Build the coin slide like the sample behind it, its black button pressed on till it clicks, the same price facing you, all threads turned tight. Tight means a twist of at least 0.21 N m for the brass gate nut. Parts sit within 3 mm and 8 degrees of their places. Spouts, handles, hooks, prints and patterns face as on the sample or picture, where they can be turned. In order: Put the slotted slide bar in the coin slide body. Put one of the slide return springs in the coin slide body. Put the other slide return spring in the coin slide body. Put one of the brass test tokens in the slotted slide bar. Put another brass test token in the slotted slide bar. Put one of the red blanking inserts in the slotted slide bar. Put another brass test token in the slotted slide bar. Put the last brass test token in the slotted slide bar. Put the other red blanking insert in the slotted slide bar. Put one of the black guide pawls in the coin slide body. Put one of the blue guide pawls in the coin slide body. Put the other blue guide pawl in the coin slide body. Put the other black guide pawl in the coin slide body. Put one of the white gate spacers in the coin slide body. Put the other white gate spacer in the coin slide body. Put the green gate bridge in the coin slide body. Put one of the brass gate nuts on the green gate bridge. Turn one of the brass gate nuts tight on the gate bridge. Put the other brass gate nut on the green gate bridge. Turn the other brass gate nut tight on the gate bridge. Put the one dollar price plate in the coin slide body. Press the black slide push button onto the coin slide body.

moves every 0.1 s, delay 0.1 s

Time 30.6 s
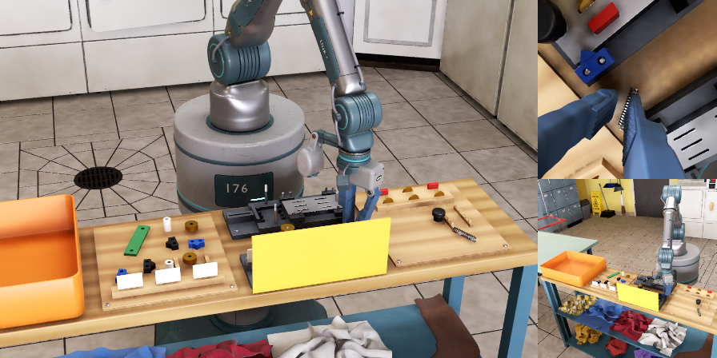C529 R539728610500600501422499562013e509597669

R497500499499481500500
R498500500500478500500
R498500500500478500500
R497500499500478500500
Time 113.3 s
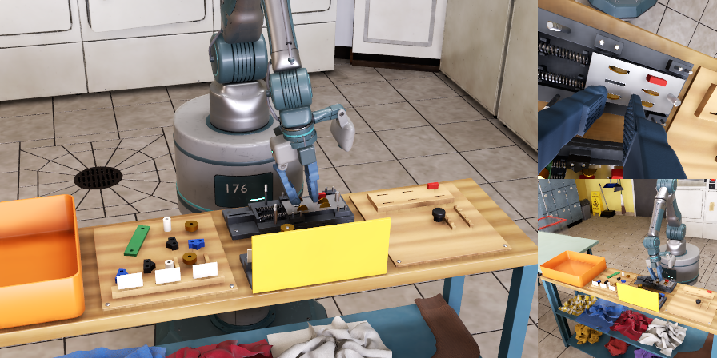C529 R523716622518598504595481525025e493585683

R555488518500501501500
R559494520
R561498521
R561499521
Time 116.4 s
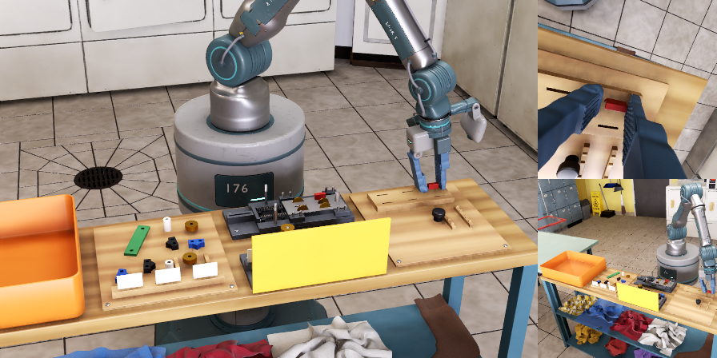C529 R593726647515599504596484523029e530596686

R499500501500500500491
hold
hold
hold
hold
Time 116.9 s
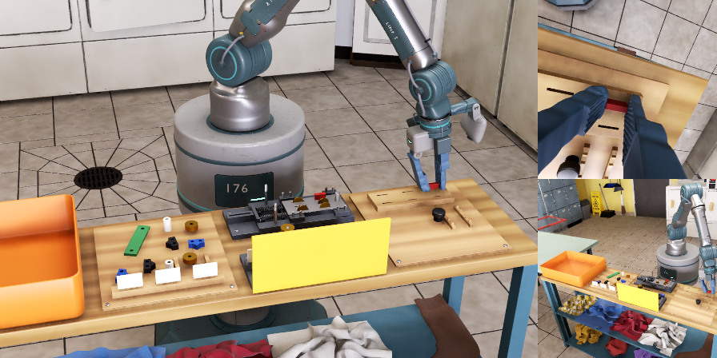C529 R593727647515599504596484523024e530596686

hold
R499499501500500500495
hold
hold
R499494501
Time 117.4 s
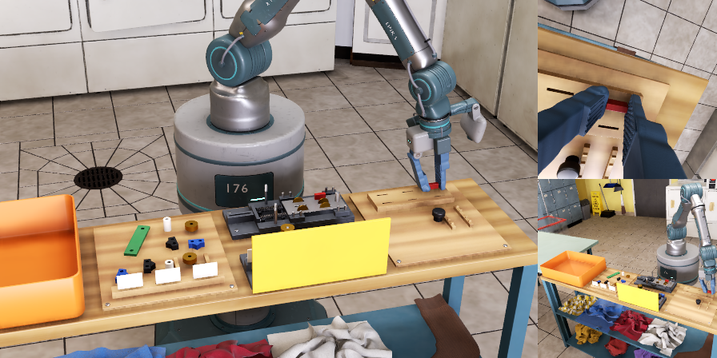C529 R593727647515599504596484523023e530596686

R499489501
R498481500
R494476499
R478471495
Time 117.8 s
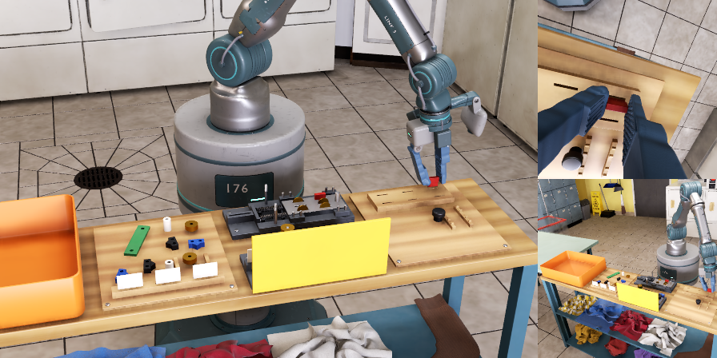C529 R592721647515599504596484523023e528595688

R459471490
R444479486500500499500
R437490484
R435497484
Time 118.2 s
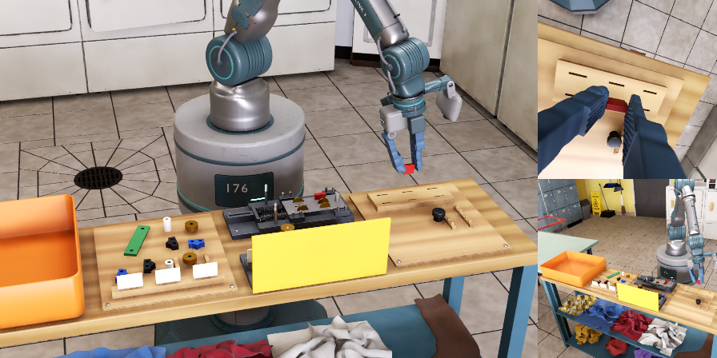C529 R574712642517598505596482523023e515587691

R435499484
R434500484500500501500
R434500484500500500500
R435501484
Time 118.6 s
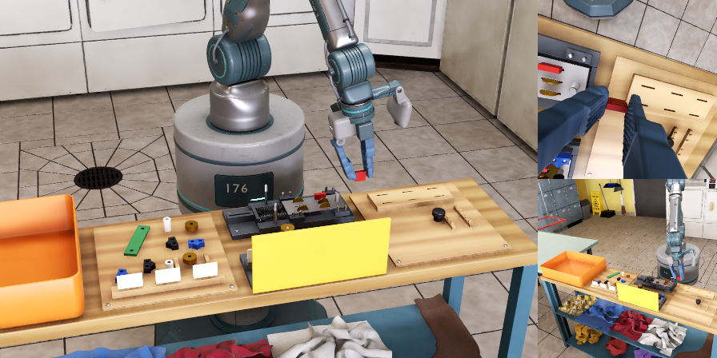C529 R546711633518598505596481523023e502584690

R437503484
R446508487
R459513491
R475515495
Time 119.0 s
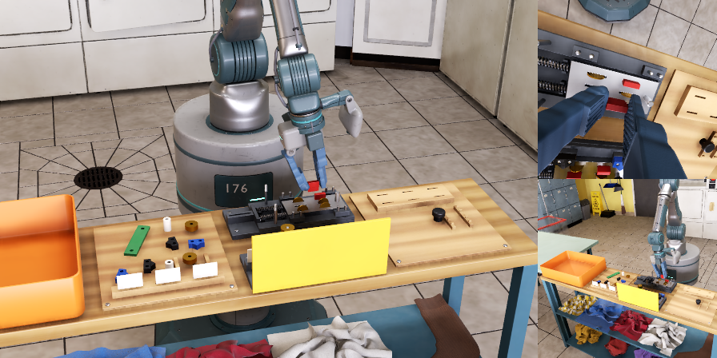C529 R522714626519598505595480523023e492583687

R489514498
R497507499
R499502500
hold
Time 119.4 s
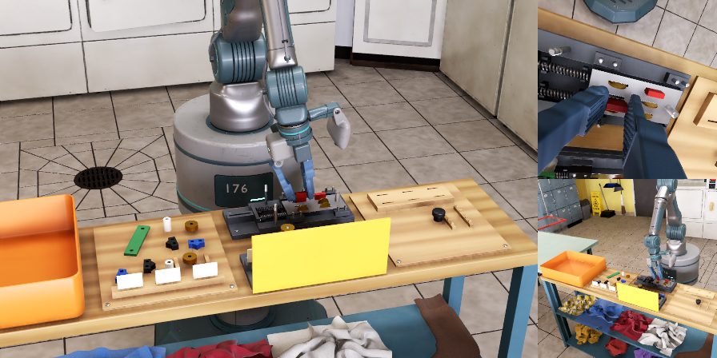C529 R518719625518598505596482523023e491585683

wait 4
R501499501
hold
hold
hold
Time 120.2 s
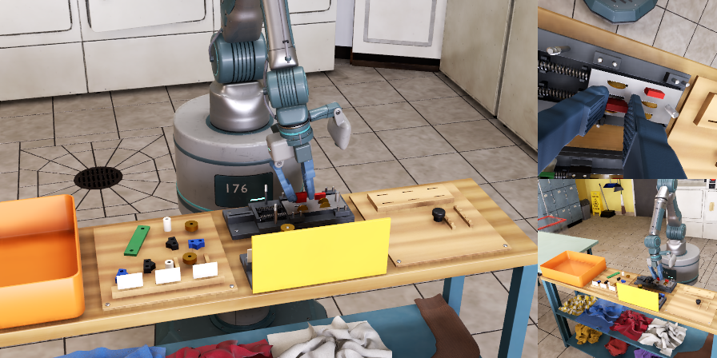C529 R518719625518598505596482523023e491585683

R499500501
R499502501
R499503501
R500503501
R500503501
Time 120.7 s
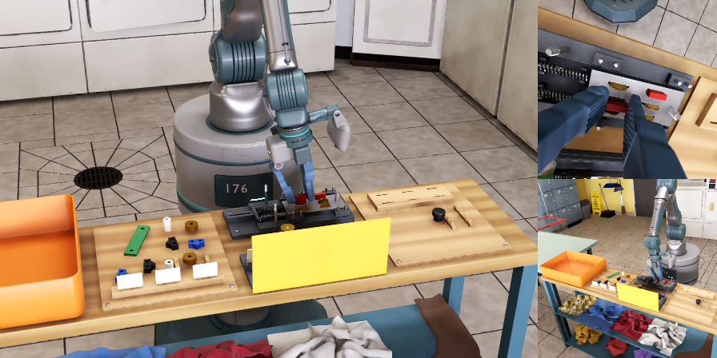C529 R518720625518598505596482523023e491585682

R500504501
R499504501
R499504501
R500503501
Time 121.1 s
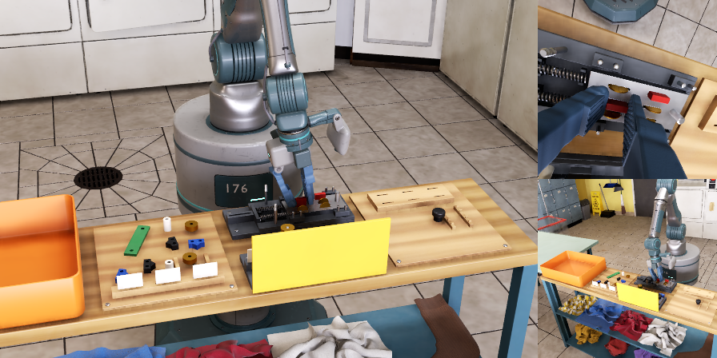C529 R518722625518598505596482523023e492586680

hold
hold
R499498501
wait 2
R500499501500499500510
R500499501500499500505
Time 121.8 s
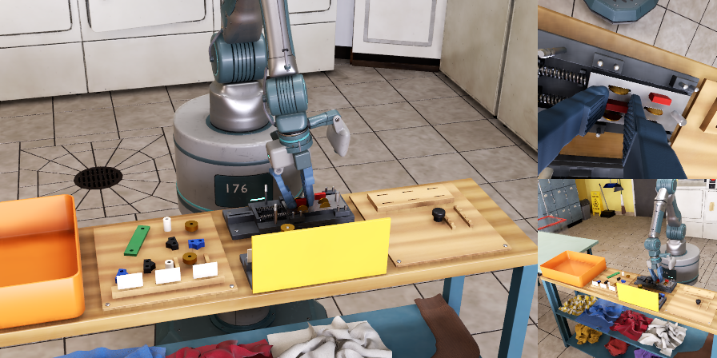C529 R518723625518598505596482523023e492586680

hold
hold
hold
hold
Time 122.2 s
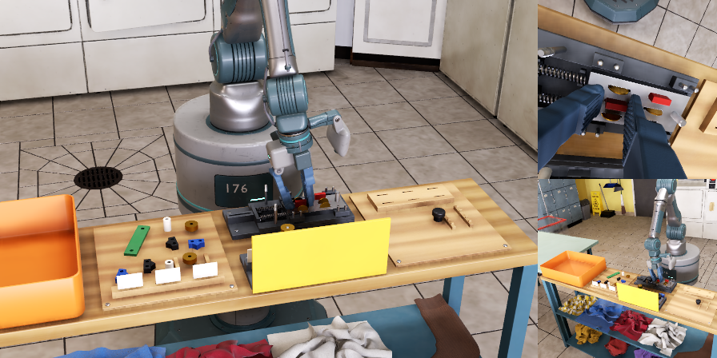C529 R518723625518598505595482524028e492586680

R500497501
R500496501
R500495501
R500496500
hold
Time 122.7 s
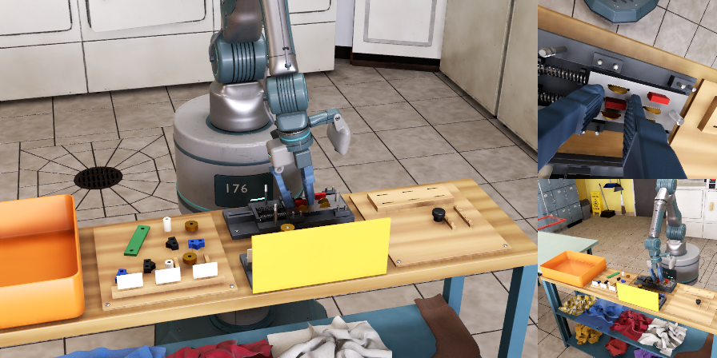C529 R518722625518598505595482524028e492586680

hold
hold
R498489501500500500510
R494481499
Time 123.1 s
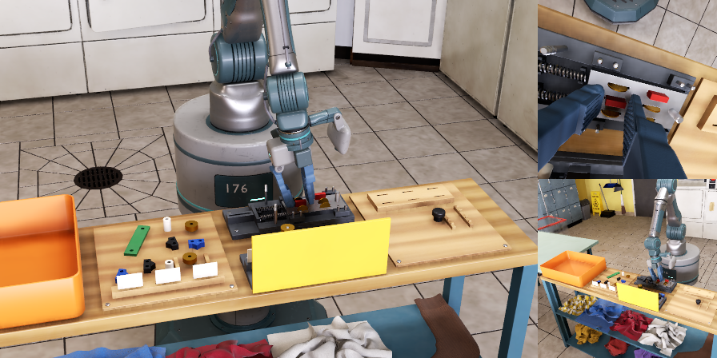C529 R518721625518598505595482524028e492586680

R478480494500496500500
R460486488500489501500
R450492485499477501500
R449496485499467502500
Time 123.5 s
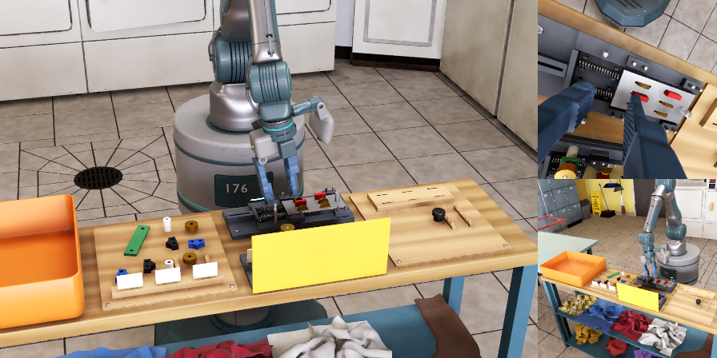C529 R506714620517598507592482535038e487584683

R451498486499460503500
R453499486498457503500
R454500486497456503500
R454500486497455503500
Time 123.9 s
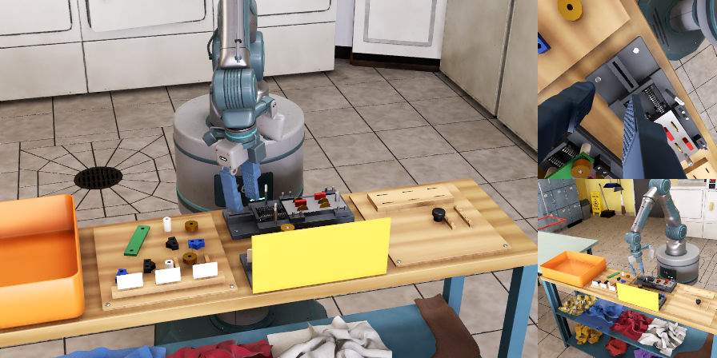C529 R486714613509599512557485581038e481587677

R454500486497455503500
R453500486497456502500
R452501485497461501500
R452503485497468501500
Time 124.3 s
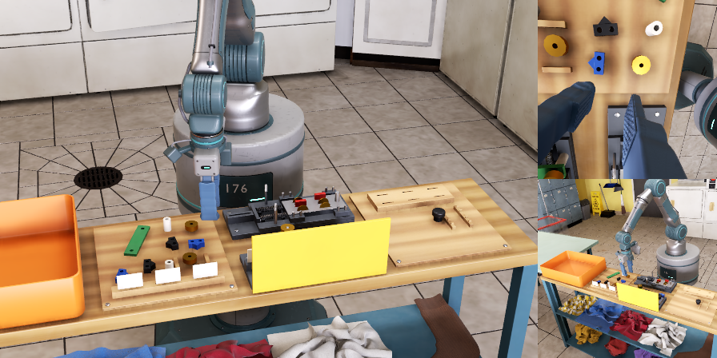C529 R466714606501599510495490599038e475589673

R459507487498479501500
R468510490499489501500
R481511494
R492510498499499501500
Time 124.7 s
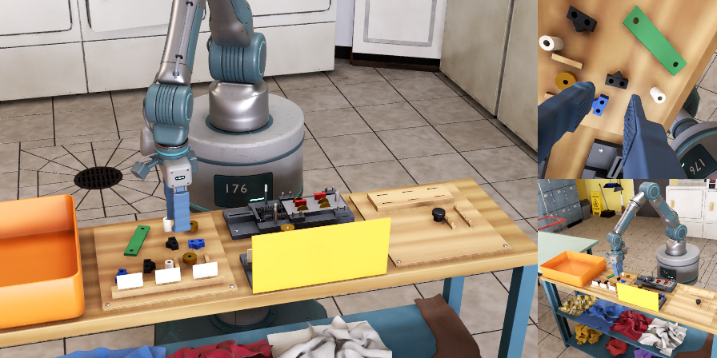C529 R450717600499600508469492595038e468594667

R498505500
hold
R501499501
hold
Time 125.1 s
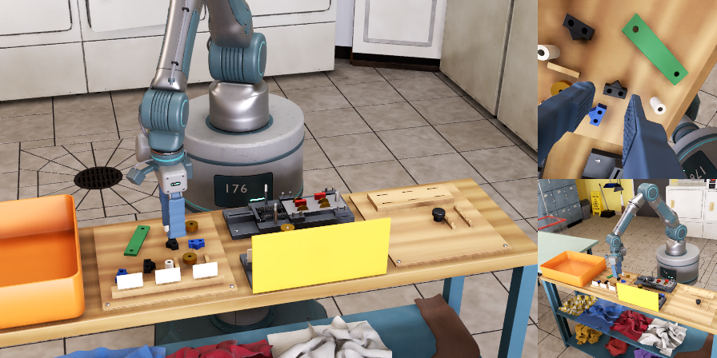C529 R448720599498600507469493595038e467595665

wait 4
R501498501
hold
hold
hold
R501508501500499500500
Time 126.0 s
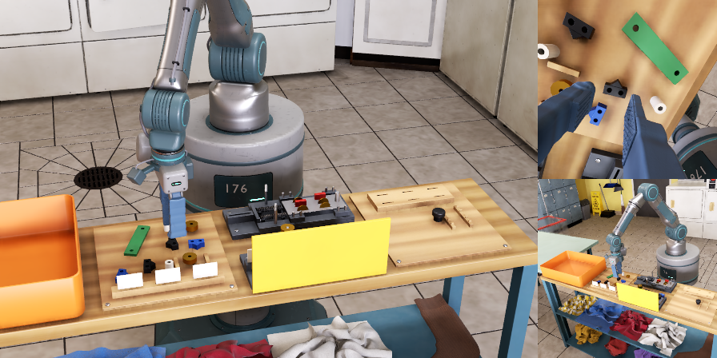C529 R449720599498600507469493595038e467595665

R501516502
R501518503
R501515502
R501512501
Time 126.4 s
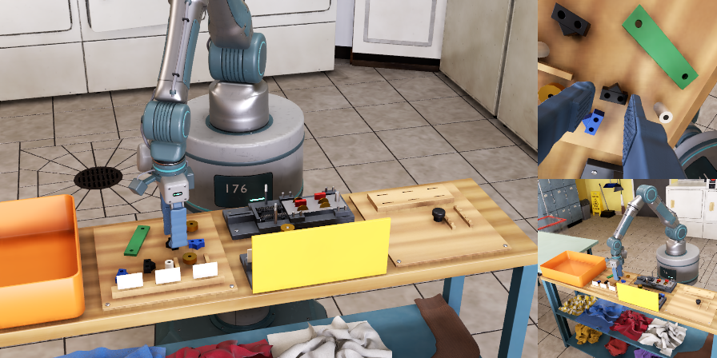C529 R449726600498600507468492594038e466597663

R501508501
R501503501
R501500501
hold
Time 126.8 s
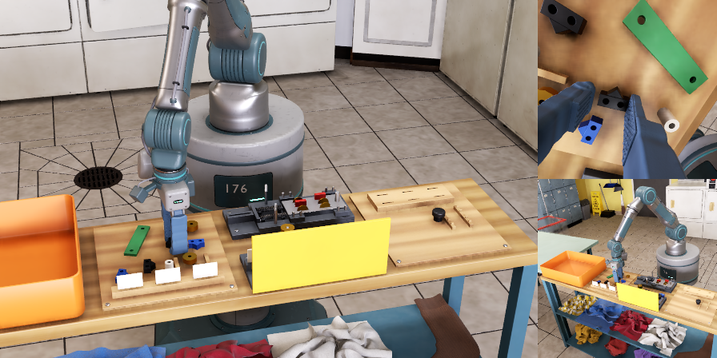C529 R449730600498600507468492594038e466599661

hold
R501499501500500500489
hold
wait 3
R500499501500500500494
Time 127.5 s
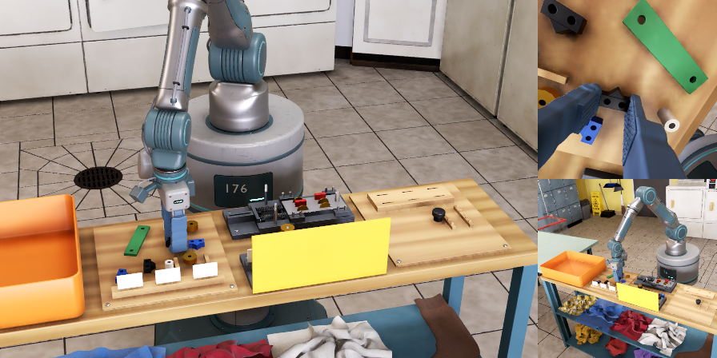C529 R449730600498600507468492594031e466599660

hold
hold
hold
R502488501
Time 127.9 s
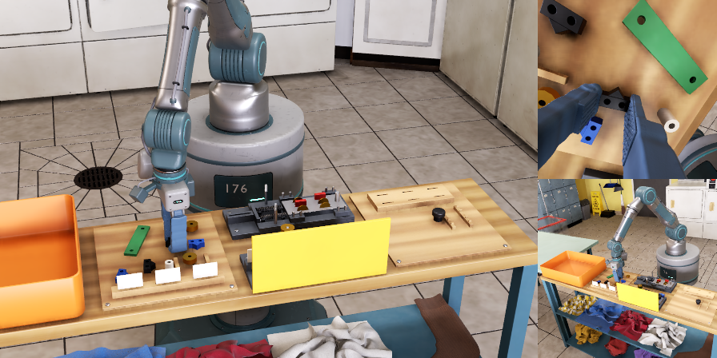C529 R449730600498600508468492594031e466599660

R504476501500501500500
R514462503500504500500
R527456505500509500500
R543464508500518500500
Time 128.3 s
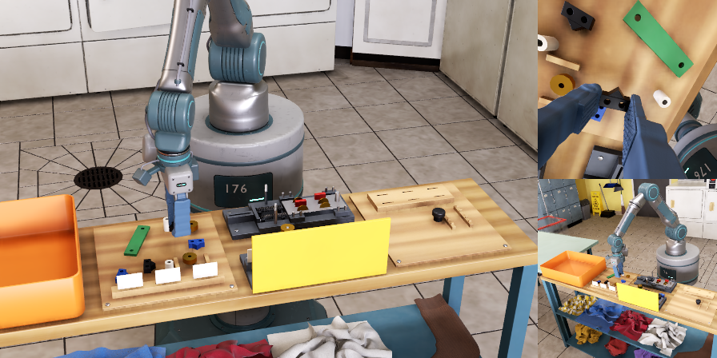C529 R453718600498600507472493596031e468595666

R555479510500526500500
R560491510501533499500
R561496510501538499500
R561499511500540499500
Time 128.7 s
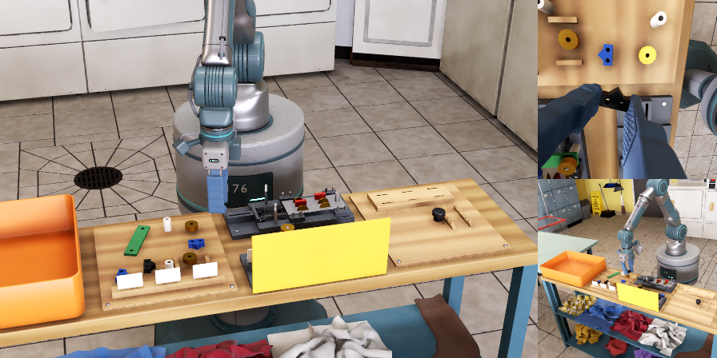C529 R479710606501600508521492597031e480588675

R561500511500540499500
R560500511500540498500
R560499510500540498500
R560499511500539498500
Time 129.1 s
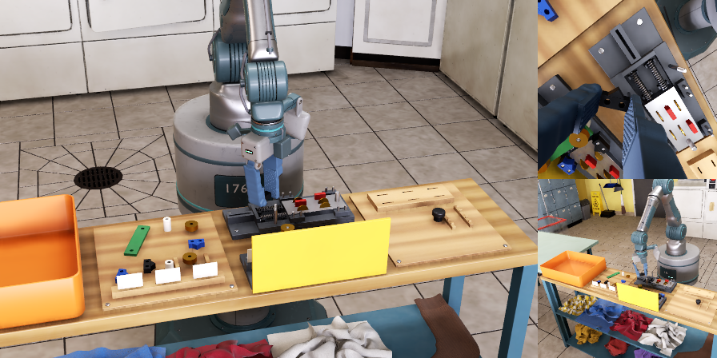C529 R504710611505600506573493568031e489586680

R561501510500537499500
R561503510500531499500
R559507510500523498500
R549514509500514498500
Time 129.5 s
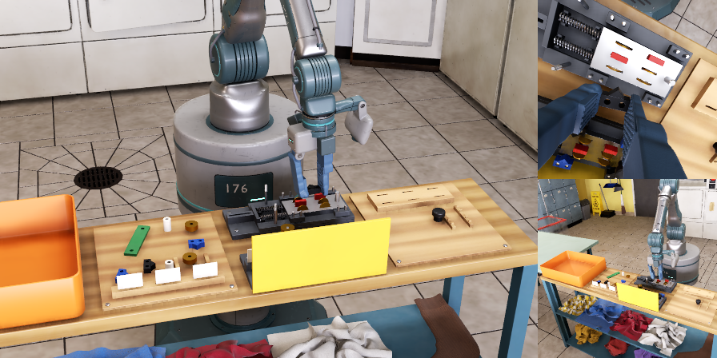C529 R527711616506600503595493532031e496586682

R535519507499507499500
R519518504499503499500
R507514502
R501508501
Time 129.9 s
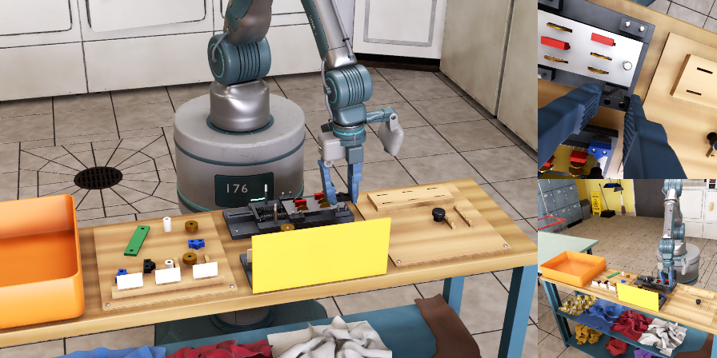C529 R540718619507600502597493522031e504589679

hold
hold
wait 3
R498499500
hold
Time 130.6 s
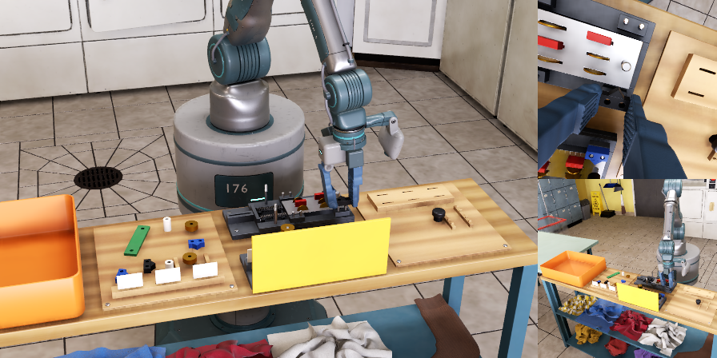C529 R540720619507600502597492522031e505590678

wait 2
R499499501
R499501501
R499503501
R499503501
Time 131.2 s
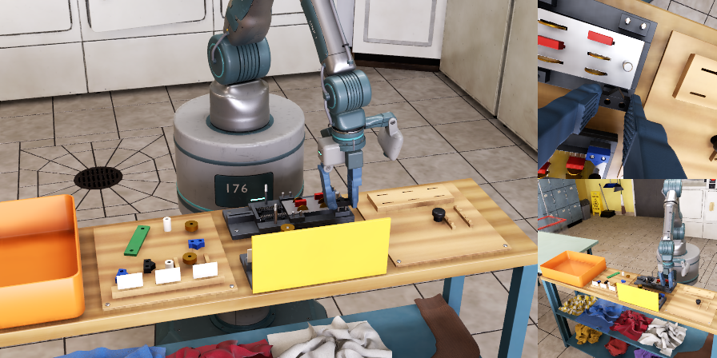C529 R540721618507600502597492522031e505590677

R499503501
R499503501
R499503501
R499503501
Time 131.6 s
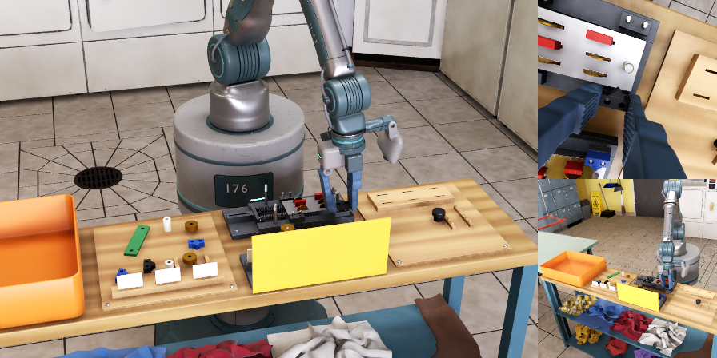C529 R540723618507600502597493522031e505591676

R499502501
hold
hold
R499499501500500500510
R499499501500500500507
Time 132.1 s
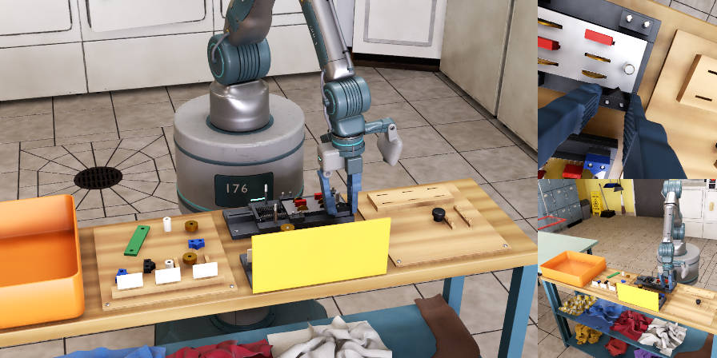C529 R540724618507600502597492522031e505591676

hold
hold
hold
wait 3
R500497500
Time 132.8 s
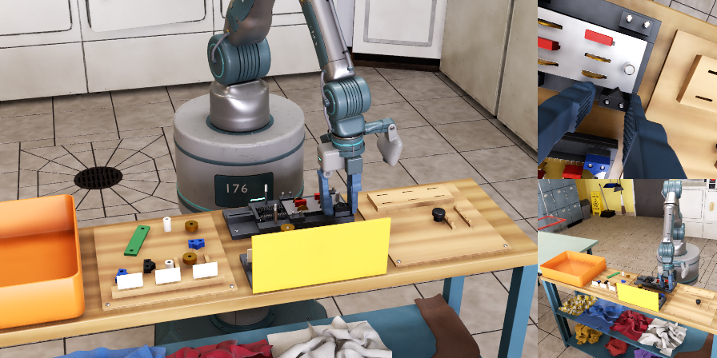C529 R540724619507600502597493522038e505591676

R500495500
R500487501
R497479501
R483473497
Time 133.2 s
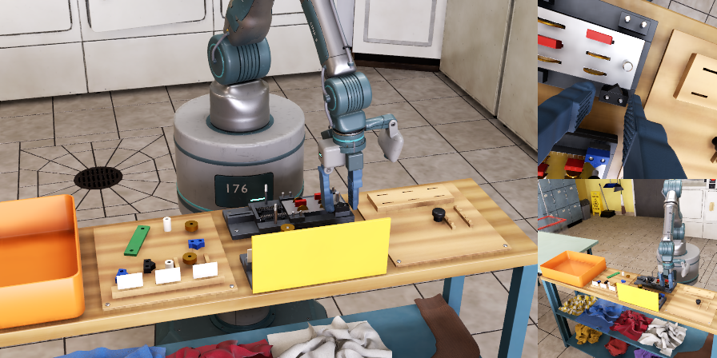C529 R540720618507600502597493522038e505590677

R468472492
R454479489500501500500
R445489487
R441496486501502500500
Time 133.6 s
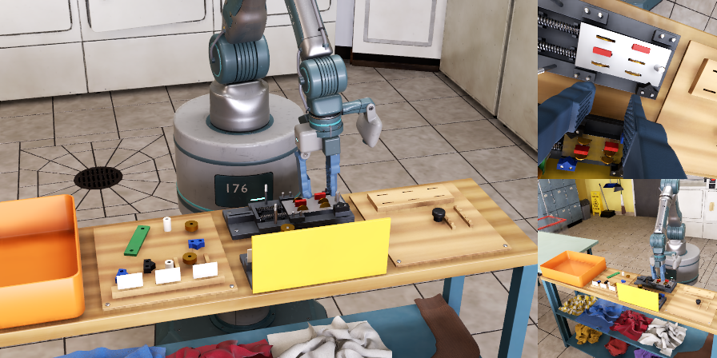C529 R522710613508600502597492522038e494586681

R440499486500503501500
R440500486500503501500
R440500487500502501500
R440500486500502501500
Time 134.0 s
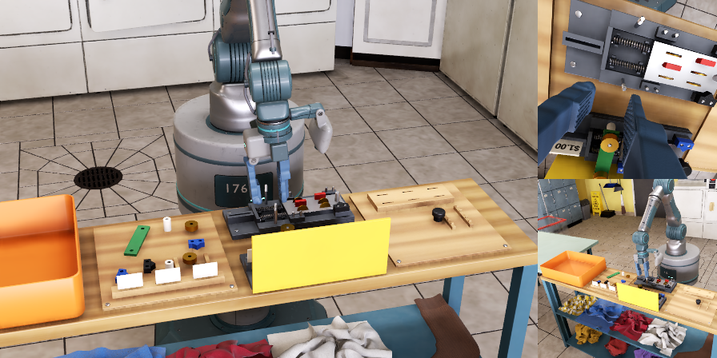C529 R500710607508600502598491518038e487586679

R441500486500503502500
R443503487
R447508488500501501500
R458515491
